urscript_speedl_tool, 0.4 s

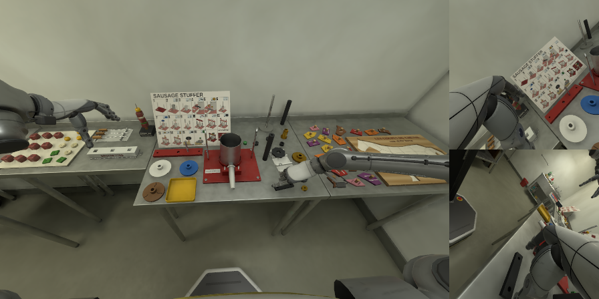R 278 599 363, -8 97 25, -98 -4 -18, 72, tips 9 -10 133, 16 110 135, 7 47 80, -11 44 71. L -405 324 399, 4 98 17, -20 17 -96, 104, tips 9 10 133, 25 -112 135, 6 -113 135, -11 -113 131. Base. Head -3 46. Camera 638, 0 72 69, 100 0 0

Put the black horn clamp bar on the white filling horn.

speedl(in_tool([0.009, -0.002, 0.048, 0.00, 0.00, 0.00]), a=5) # right
rq_move(76) # right
set_thumb([0.000, 0.000, 0.000]) # right
set_index([0.000, 0.000, 0.000]) # right
set_middle([0.000, 0.000, 0.000]) # right
set_ring([0.000, 0.000, 0.000]) # right
speedl(in_tool([0.000, 0.000, 0.000, 0.00, 0.00, 0.00]), a=5) # left
rq_move(0) # left
set_thumb([0.000, 0.000, 0.000]) # left
set_index([0.000, 0.000, 0.000]) # left
set_middle([0.000, 0.000, 0.000]) # left
set_ring([0.000, 0.000, 0.000]) # left
set_base([0.000, 0.000, 0.000])
set_head([0.00, 0.00])
